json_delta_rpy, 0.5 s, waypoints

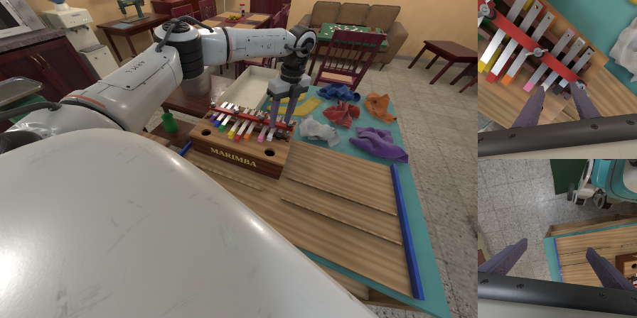R 303 -319 496, 0 0 -100, 0 100 0, 128. L 598 263 189, 0 0 -100, 91 -41 0, 56. Base. Head 42 52. Camera 126 50 581, 46 42 -78, 67 -74 0

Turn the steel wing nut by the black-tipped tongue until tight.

{"right": {"position": {"x": 0.3, "y": -0.1, "z": 0.0}}, "left": {"position": {"x": 24.9, "y": -36.7, "z": -2.0}, "rotation": {"roll": 0.1, "pitch": 0.0, "yaw": 3.2}}, "head": {"pan": -0.1, "tilt": 0.0}}
